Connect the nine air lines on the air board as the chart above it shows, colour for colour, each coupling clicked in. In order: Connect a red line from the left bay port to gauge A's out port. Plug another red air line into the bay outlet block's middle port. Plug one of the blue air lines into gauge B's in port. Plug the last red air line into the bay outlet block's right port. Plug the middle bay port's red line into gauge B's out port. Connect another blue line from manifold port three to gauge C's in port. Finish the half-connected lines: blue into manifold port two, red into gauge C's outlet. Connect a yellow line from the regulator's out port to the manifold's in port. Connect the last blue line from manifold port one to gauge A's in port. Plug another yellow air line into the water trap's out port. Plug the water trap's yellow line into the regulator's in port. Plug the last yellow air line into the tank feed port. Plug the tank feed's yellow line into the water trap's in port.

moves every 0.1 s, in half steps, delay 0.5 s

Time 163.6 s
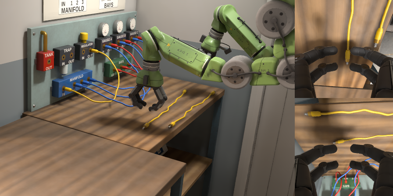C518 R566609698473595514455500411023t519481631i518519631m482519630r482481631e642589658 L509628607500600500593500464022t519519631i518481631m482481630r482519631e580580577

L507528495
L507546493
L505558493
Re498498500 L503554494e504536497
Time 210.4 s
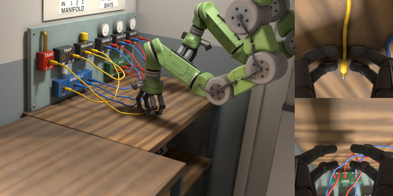C518 R546609707473595514455500411023t519481631i518519631m482519630r482481631e621590669 L512644633500600500443500582022t518519631i518481631m482481631r482519631e571599586

hold
Lt500496500i500505500r500495500
Lt500497500i500505500m500504500r500495500
L502502498t500497500i500504500m500504500r500495500
Lt500497500i500504500m500499500r500501500
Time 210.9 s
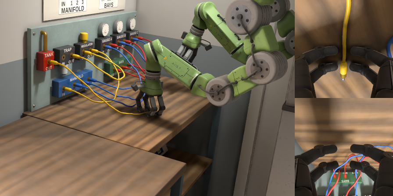C518 R546609707473595514455500411023t519481631i518519631m482519630r482481631e621590669 L512644633499600501443499582022t518519631i518481630m482481630r482519631e571599586

Lt500496500i500504500m500499500r500501500
Lt500496500i500504500
Lt500496500i500504500
Lt500496500i500505500
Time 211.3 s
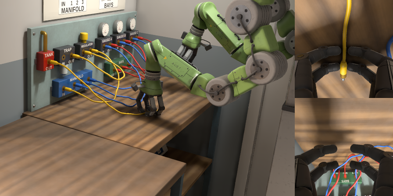C518 R546609707473595514455500411023t519481631i518519631m482519630r482481631e621590669 L511644633499600500443499582010t518514630i518488630m482486630r482514630e571599586

Lt500501500i500503500
Lt500493495i500512493m500511494r500488494
Lt500485489i500522483m500522486r500478485
Lt500480484i500528475m500528479r500472478
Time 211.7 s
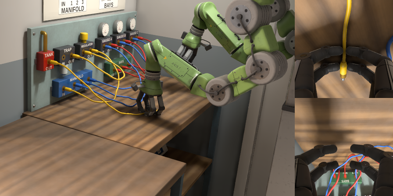C518 R546609707473595514455500411023t519481631i518519631m482519630r482481631e621590669 L511644633499600500443499582003t518510631i518491631m482485630r482514630e571599586

Li500527477
Lt500481486r500474481
Lm500527481
hold
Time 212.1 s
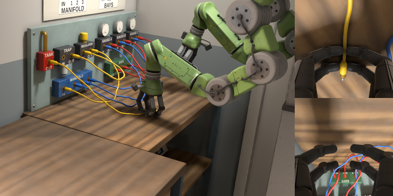C518 R546609707473595514455500411023t519481631i518519631m482519630r482481631e621590669 L512645633499600500443499582001t518509630i518493630m482487629r482512629e571599586

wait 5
L500492498
L500480498
L502458498
L502438498502500502500
L500416498509496509500
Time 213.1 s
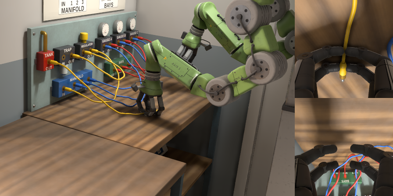C518 R546609707473595514455500411023t519481631i518519631m482519630r482481631e621590669 L512645633499600500443499582000t518509629i518493629m482487628r482511628e571599586

L497398496516494518500
L493384495517488522500
L484382496517480522500
L472394497516470516500e487476508
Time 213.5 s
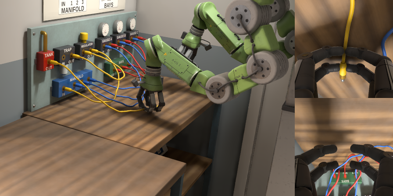C518 R546609707473595514455500411023t519481631i518519631m482519630r482481631e621590669 L512636633498600501443498582000t518509629i518493629m482487628r482511628e571595586

L460414497517462508500e468482518
L446438497516452502500e457486523
L436458496516444498500e451486522
L432472496515440492500e445480521
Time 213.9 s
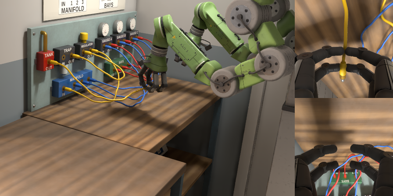C518 R546609707473595514455500411023t519481631i518519631m482519630r482481631e621590669 L509613632482598513438479575000t518509629i518493629m482487628r482511628e574589584

L432476496516438488500
Re500502500 L430476493516438486500e439466519
L430476493516438484500
L430476495515436480500
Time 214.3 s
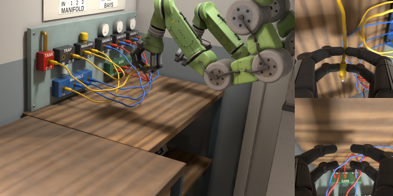C518 R546609707473595514455500411023t519481631i518519631m482519630r482481631e621591669 L498598632475595517417469546000t518509629i518493629m482487628r482511628e565585588

L430478495513434475500
L430480495513434475500
L430482495511432475500
Re498502500 L430488495511432475500e427452507
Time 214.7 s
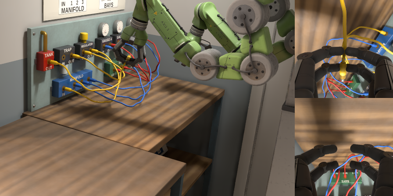C518 R546609707473595514455500411023t519481631i518519631m482519630r482481631e621591669 L482593631479596517402478500000t518509629i518493629m482487628r482511628e552577593

L430494495511434477500
L434506496509440479500
L442516497506446481500
L454530498504460482500e445494503
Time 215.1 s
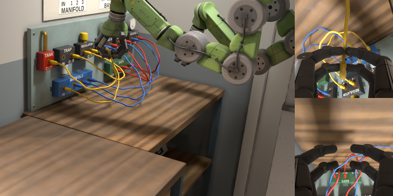C518 R546609707473595514455500411023t519481631i518519631m482519630r482481631e621591669 L467589631490598517413500451000t518509629i518493629m482487628r482511628e537562595

L463540504500476486500e453502506
L473538507498488488500e456500511
L481528508495498489500e460494513
L487516506497502494500e470496510
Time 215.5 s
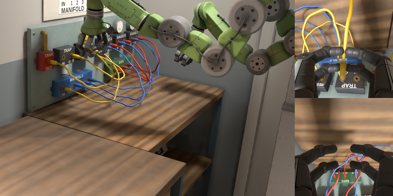C518 R546609707473595514455500411023t519481631i518519631m482519630r482481631e621591669 L452590630500598520445517418000t518508629i518493629m482487628r482511628e523553596

L493506507498502498500e483496508
L500500504500500500500e492500503
hold
hold
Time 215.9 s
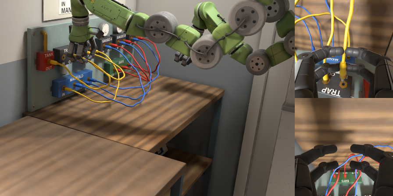C518 R546609707473595514455500411023t519481631i518519631m482519630r482481631e621591669 L446597631508598519456521412000t518508629i518493629m482487628r482511628e515552598

hold
hold
L491502505
L483502510500500502500
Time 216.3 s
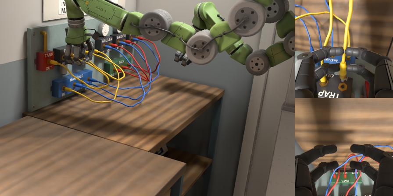C518 R546609707473595514455500411023t519481631i518519631m482519630r482481631e621591669 L445599632511598518456521413000t518508629i518493629m482487628r482511628e511551599

L483500510
L485498508
L487498506
L489496507
hold
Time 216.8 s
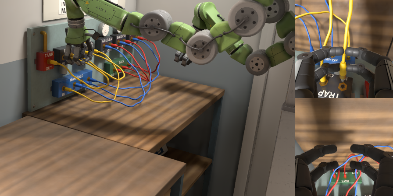C518 R546609707473595514455500411023t519481631i518519631m482519630r482481631e621591669 L444599633511598518456521413000t518508629i518493629m482487628r482511628e510551600

hold
hold
hold
L493498505
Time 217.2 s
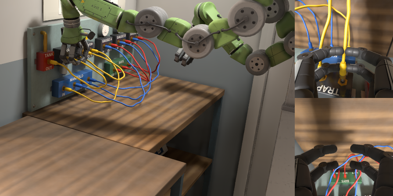C518 R546609707473595514455500411023t519481631i518519631m482519630r482481631e621591669 L439599635510598518456521412000t518508629i518493629m482487628r482511628e506549601

L485498508
L480496512
L480496512
L483494510
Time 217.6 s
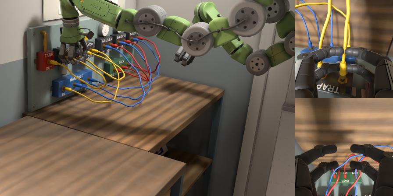C518 R546609707473595514455500411023t519481631i518519631m482519630r482481631e621591669 L439599635510598518456521412000t518508629i518493629m482487628r482510628e506549602

hold
L491496505
L496498503
L500498502
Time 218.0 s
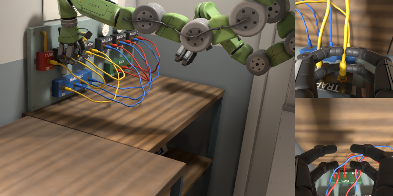C518 R546609707472595514455500411023t519481631i518519631m482519630r482481631e621591669 L437599636510598518456520413000t518508629i518493629m482487628r482510628e503546602

L506500499
hold
hold
L502498502
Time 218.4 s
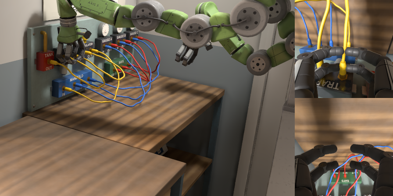C518 R547608707472595514455500411023t519481631i518519631m482519630r482481631e621591669 L436599636510598518456520413000t518508629i518493629m482487629r482510628e503545603

L498498504
hold
hold
hold
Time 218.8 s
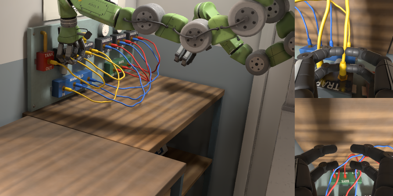C518 R545609707473595514455500411023t519481631i518519631m482519630r482481631e620591669 L436599636509598518456520413000t518508629i518493629m482487629r482510628e504547602

R502500500 Li500527478r500475482
L500498502t501488491i500520486m500521487r500482489
Lt501500498i500503496m500506497r500496498
Lt500509501i500490501m500495501r500507502
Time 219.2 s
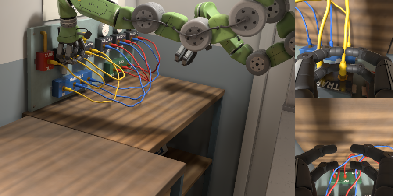C518 R546609707472595514455500411023t519481631i518519631m482519630r482481631e621591669 L436599636509598518456520412000t518508629i518493629m482487629r482510628e503546603

Lt500511502i500487502m500494502r500509503
Lt500510502i500487502m500493502r500509503
L502494498t500504501i500494501m500496501r500505501
R502498498 L505486495t499500500i500499500m500499500r500501500
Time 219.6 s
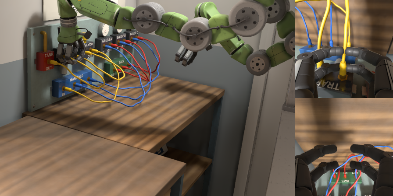C518 R546609707473595514455500411023t519481631i518519631m482519630r482481631e621591669 L436599636509598518456520412001t519509629i518493629m482487629r482511628e504546603

L511474491t500499500e502498496
L520468488r500499500e509506495
L534462482500500502500i500501500
L555462477499498506500
